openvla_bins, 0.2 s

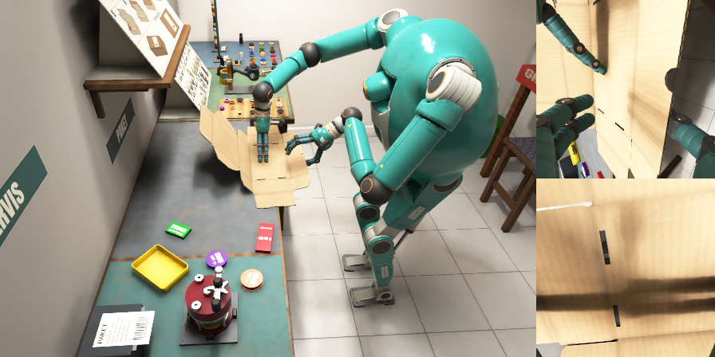R -23 -121 1471, -1 78 63, 4 63 -78, 126, tips 0 -102 125, 12 103 128, -12 103 128. L 103 -77 1346, -76 55 35, 64 56 52, 72, tips 0 47 145, 12 -43 146, -12 -42 146. Base. Camera 838, 0 -77 -63

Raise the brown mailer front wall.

128 128 128 128 128 128 255 128 128 128 128 128 128 128 128 128 120 114 116 128 128 128 119 128 127 128 128 128 128 128 128 128 128 128 128
